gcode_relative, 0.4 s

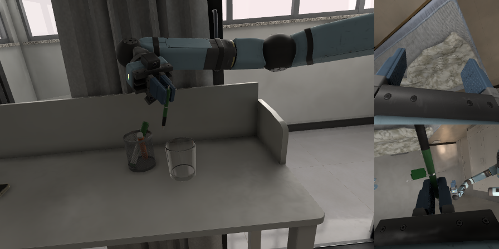R 498 -787 990, 18 87 -46, -97 23 5, 11. L 590 -26 1146, 0 0 -100, 0 100 0, 94. Camera 851 -394 1124, -67 -64 -37, -67 74 -8

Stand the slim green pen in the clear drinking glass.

T1 G91 G1 X-34.4 Y12.9 Z-16.0 A5.8 B-4.1 C4.1 S0.0
T2 G91 G1 X0.0 Y0.2 Z0.0
